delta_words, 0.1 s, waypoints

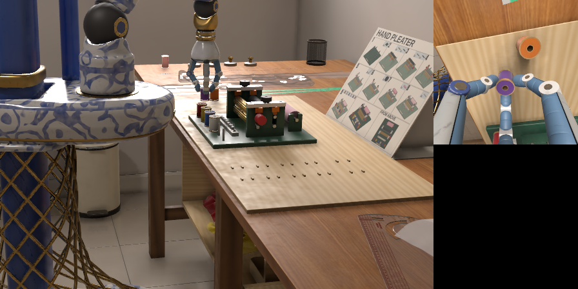R -27 477 2180, 0 100 0, 90 0 -43, 24, tips 0 -22 146, 18 10 146, -15 9 147. Base. Camera 1338, 1 29 96, 100 -2 0

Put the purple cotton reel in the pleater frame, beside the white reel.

R right 9 up 37 near 74 ccw 7 close 15t500511495i487493494m513491492 B500500500
